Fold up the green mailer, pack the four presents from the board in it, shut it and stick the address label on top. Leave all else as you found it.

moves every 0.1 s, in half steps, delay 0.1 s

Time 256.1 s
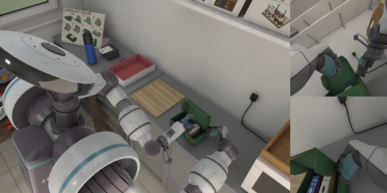C544 R589781469442549565580519556000t530554600i526560654m509554593e521761335 L558760454574538556469592477022t525453654i530433655m506390655e443716498

L503546503510500485500e490550465
L506536508503500497500
L508526506491500511500
L505518504488500514500
L502506501494500508500
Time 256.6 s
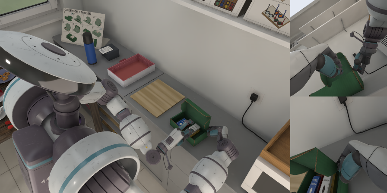C544 R589781469443549566580519556000t530554600i526560654m509554593e521761335 L559770455576530558476596482022t525453654i530432654m506390655e442726492

hold
hold
hold
L497482500491500514500
L494462498481500526500e484466534
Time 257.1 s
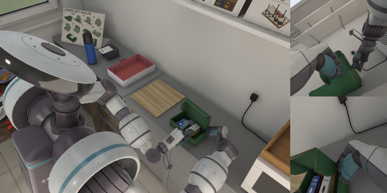C544 R589781469443549566580519556000t530555600i526560654m509554593e521761335 L560771455575534557473594480022t525453654i530432654m506390655e441725492

L494450495478500529500e483456538
L494452495478500529500e487460534
L498450496478500529500e490460531
L501450498477500528500e495458530
L504448501477500528500
